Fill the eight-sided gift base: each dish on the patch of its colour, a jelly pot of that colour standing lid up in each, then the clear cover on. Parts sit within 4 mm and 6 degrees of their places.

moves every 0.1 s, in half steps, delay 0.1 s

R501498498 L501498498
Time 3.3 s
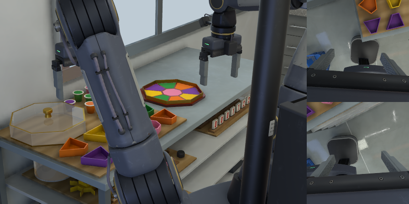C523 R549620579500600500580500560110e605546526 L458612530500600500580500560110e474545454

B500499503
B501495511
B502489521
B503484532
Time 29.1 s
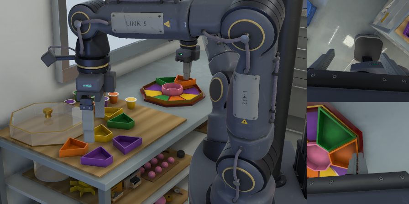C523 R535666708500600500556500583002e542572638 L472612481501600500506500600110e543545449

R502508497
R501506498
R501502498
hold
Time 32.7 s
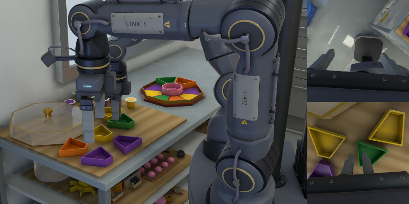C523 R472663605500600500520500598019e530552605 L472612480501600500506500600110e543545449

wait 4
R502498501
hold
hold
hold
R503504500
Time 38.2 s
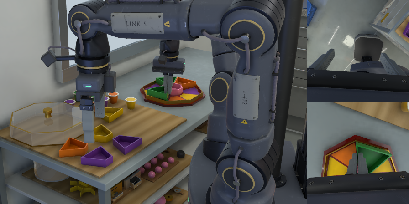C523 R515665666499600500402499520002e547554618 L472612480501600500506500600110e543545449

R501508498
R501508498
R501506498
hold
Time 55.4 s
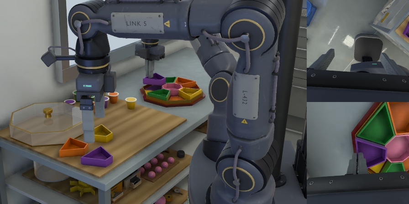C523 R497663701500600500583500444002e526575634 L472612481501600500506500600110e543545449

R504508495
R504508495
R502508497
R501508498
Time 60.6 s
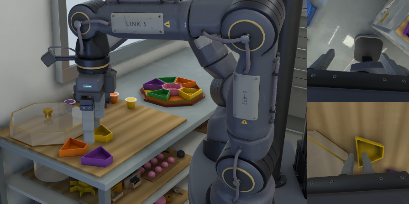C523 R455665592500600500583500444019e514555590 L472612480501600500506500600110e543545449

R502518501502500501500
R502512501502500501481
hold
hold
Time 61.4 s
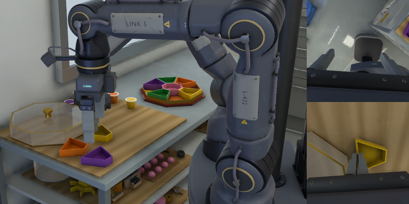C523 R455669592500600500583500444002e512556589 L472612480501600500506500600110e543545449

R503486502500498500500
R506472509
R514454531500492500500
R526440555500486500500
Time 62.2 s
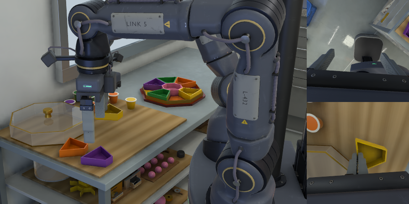C523 R462657610499600500590501457002e525552598 L472612480501600500506500600110e543545449

R552500616501470498500
R551498615500472500500
R552498616500472500500
R552498613502470501500
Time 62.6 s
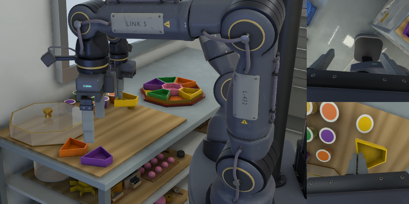C523 R473657635500600500598500479002e530553607 L472612480501600500506500600110e543545449

R552498613502470501500
R552498613500470500500
R550500612500470500500
R547500604500472500500
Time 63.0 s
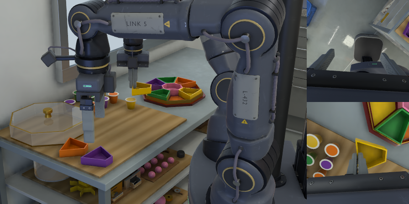C523 R484657661500600500600500501002e532556615 L472612480501600500506500600110e543545449

R538506582501478498500
R528512559503486500500
R516516532502492501500
R509518512
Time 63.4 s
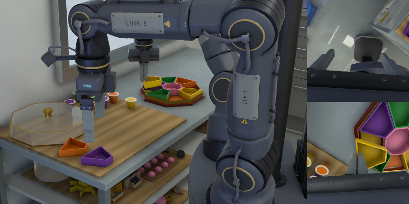C523 R492658679500600500599500517002e531562623 L472612480501600500506500600110e543545449

R503510500
hold
hold
hold
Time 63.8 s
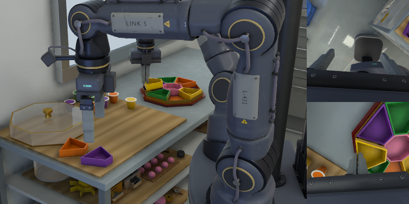C523 R493661681500600500598500519002e531563625 L472612480501600500506500600110e543545449

hold
hold
hold
R500498497
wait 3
R501500498
R501504498
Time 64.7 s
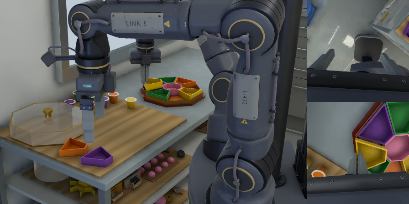C523 R493661681500600500598500519002e531563624 L472612480501600500506500600110e543545449

R503508500
R503510500
R503508500
R504508498
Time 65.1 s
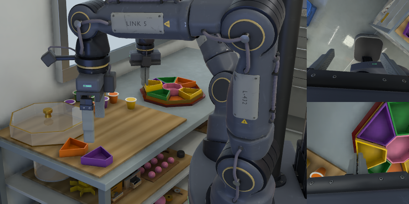C523 R493663681500600500598500519002e530564625 L472612480501600500506500600110e543545449

R504508498
R504508498
R503508500
R503510500
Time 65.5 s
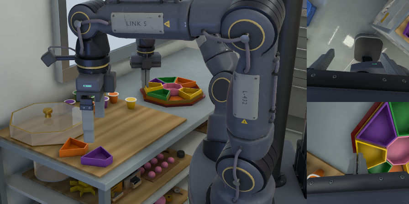C523 R493666681500600500598500519002e529565626 L472612480501600500506500600110e543545449

R501510498
R501510498
R501506498
hold
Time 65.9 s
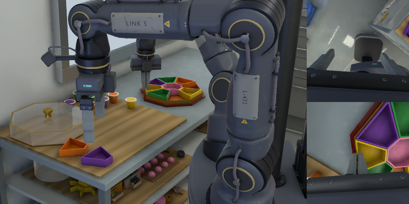C523 R494668681500600500598500519002e529566626 L472612480501600500506500600110e543545449

hold
R500500497500500500514
hold
hold
hold
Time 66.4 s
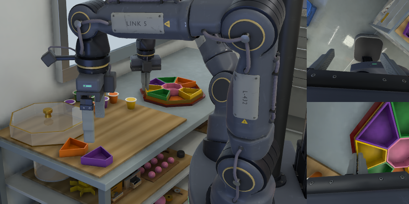C523 R494668681500600500598500519002e529566626 L472612480501600500506500600110e543545449

hold
hold
R504490498
R502478497
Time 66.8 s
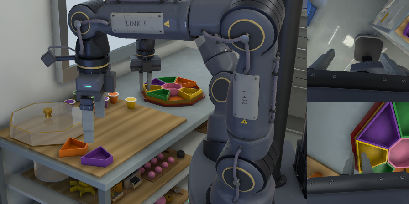C523 R493668681500600500598500519016e528566627 L472612480501600500506500600110e543545449

R495462486
R484448465500504500503
R472450438500506500500
R458472410500508500500
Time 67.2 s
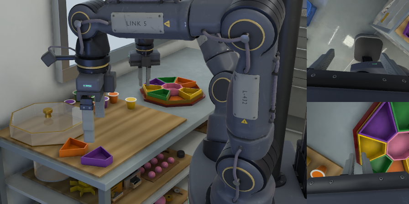C523 R492661678500600500598500517016e531562623 L472612481501600500506500600110e543545449

R447490389500510500500
R444498382500510500500
R444498382500510500500
R442498378500512500500
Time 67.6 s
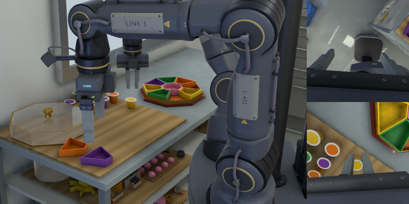C523 R481658656500600500599500511019e531556614 L472612480501600500506500600110e543545449

R444498382500512500500e483492472
R441498379500510500500e479496471
R443498381500510500500
R442498378497512500500
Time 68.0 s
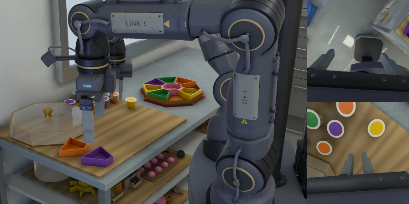C523 R468658630500600501600500502019e528553607 L472612480501600500506500600110e543545449

R443498381499512502500
R443498381500510500500
R444498382500510500500
R441498379499512502500
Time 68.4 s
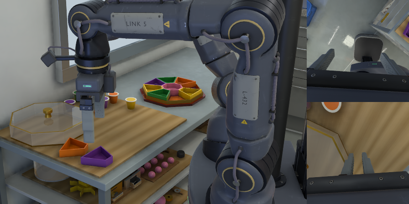C523 R455657603500600501600500494019e519554597 L472612480501600500506500600110e543545449

R443500383499510502500
R447500389499510502500
R454504402500510500500
R466518426
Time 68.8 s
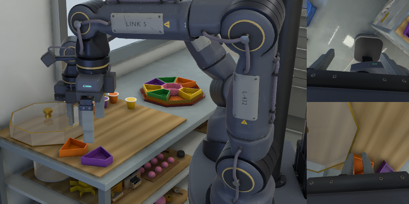C523 R443658577500600500599500486019e509558584 L472612480501600500506500600110e543545449

R478526456499504502500
R492526481
R501518496
hold
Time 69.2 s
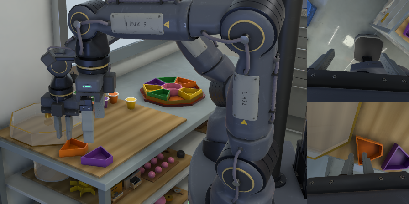C523 R437662566500600500598500482019e503562577 L472612480501600500506500600110e543545449

R502502501
hold
hold
hold
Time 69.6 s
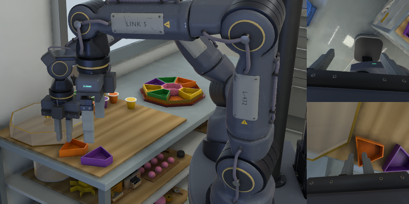C523 R437664566500600500598500482019e502563577 L472612480501600500506500600110e543545449

hold
R503498502
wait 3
R502504501
R502508501
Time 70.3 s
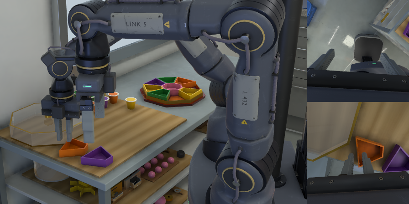C523 R437664566500600500598500482019e503563578 L472612480501600500506500600110e543545449

R502516501
R502520501
R502518501
R503512502500500500481
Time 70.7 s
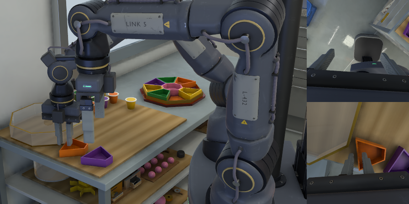C523 R437668567500600500598500482019e501564577 L472612480501600500506500600110e543545449

hold
hold
hold
hold
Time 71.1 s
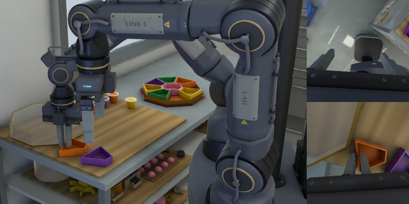C523 R437669567500600500598500482004e500565577 L472612480501600500506500600110e543545449

hold
R502496501
R503486502500498500500
R510470507500494500500
R526454525500484500500
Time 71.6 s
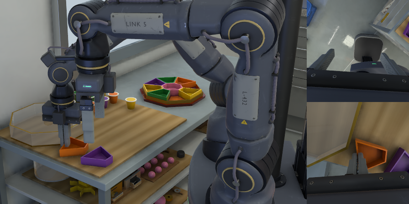C523 R438668567500600500599500483002e501564578 L472612480501600500506500600110e543545449

R546444545500474500500
R566460568500460500500
R581484585500450500500
R586496591501446498500
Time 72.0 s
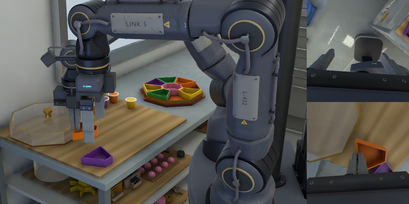C523 R447658576499600500600501503002e512556586 L472612480501600500506500600110e543545449

R588498592501446498500
R589498594500444497500
R589498594498444499500
R591500595500444500500
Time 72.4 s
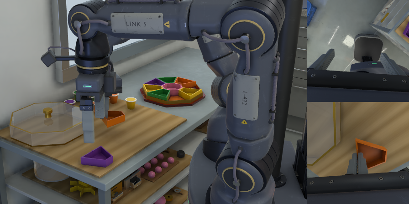C523 R465658597500600500590500543002e527551599 L472612480501600500506500600110e543545449

R592500593501444498500
R589498591501444498500
R588498592500442500500
R588498592500444500500
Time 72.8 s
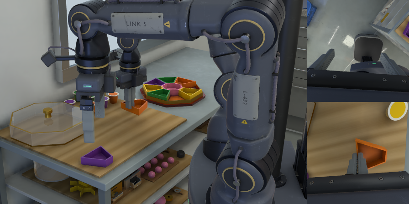C523 R485658618500600500564501576002e543548606 L472612480501600500506500600110e543545449

R589498591501444498500
R589498591503444500500
R589500591503444500500
R589500591500444500500
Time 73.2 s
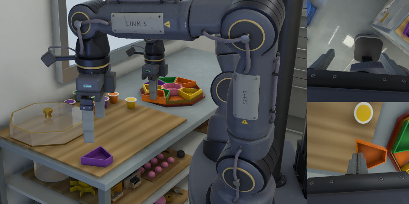C523 R504658638500600500527500596002e554547607 L472612480501600500506500600110e543545449

R581498585500448500500
R566500568501456498500
R551504552501466498500
R528512526500482500500
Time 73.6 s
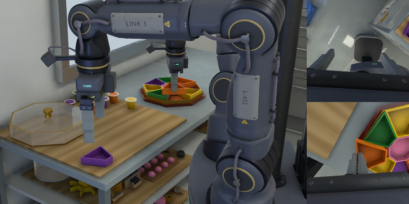C523 R521658656500600500489500599002e555548608 L472612480501600500506500600110e543545449

R510516510
R504510501
R503502500503498500500
hold
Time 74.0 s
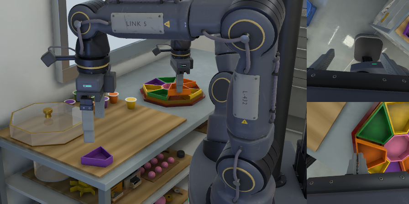C523 R525661660500600499482501598002e552549611 L472612480501600500506500600110e543545449

R501498498500500500500
hold
hold
R500502497
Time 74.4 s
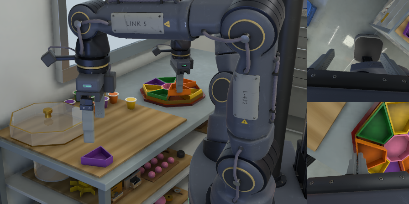C523 R525661660500600500481500598002e553549610 L472612480501600500506500600110e543545449

R498508496
R500510497
R501510498
R502510501
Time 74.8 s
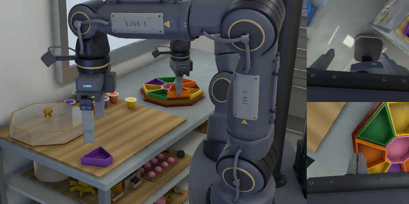C523 R524663660500600500481500598002e552549611 L472612480501600500506500600110e543545449

R500508503
R500508503
R502508501
R501508498
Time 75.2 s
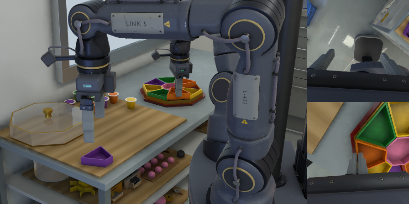C523 R524665661500600500481500598002e550550613 L472612480501600500506500600110e543545449

R501510498
R501510498
R501508498
R503504500
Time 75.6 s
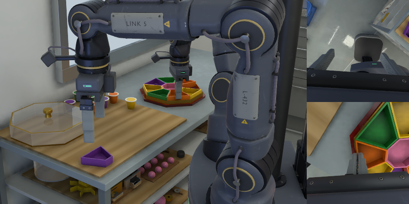C523 R524668661500600500481500598002e549551614 L472612480501600500506500600110e543545449

hold
hold
R501498498500500500514
hold
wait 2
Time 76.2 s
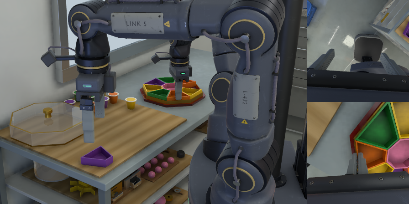C523 R524668661500600500481500598002e548551614 L472612480501600500506500600110e543545449

hold
hold
hold
R502488497
R499474494
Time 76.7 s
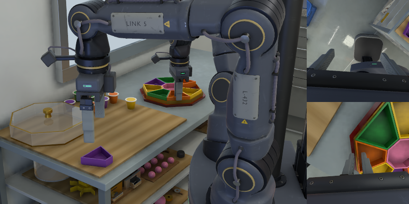C523 R524668661500600500481500598016e548551614 L472612480501600500506500600110e543545449

R490464480500496500503
R478464460500492500500
R461476432500486500500
R446490413500482500500
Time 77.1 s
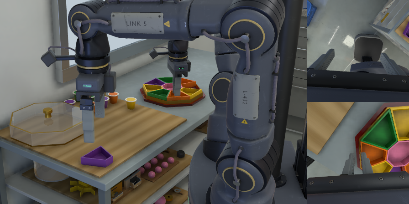C523 R521662656500600500478500598018e553549610 L472612480501600500506500600110e543545449

R435498397500478500500
R433500393499476502500
R433500391499476502500
R436498393500478500500
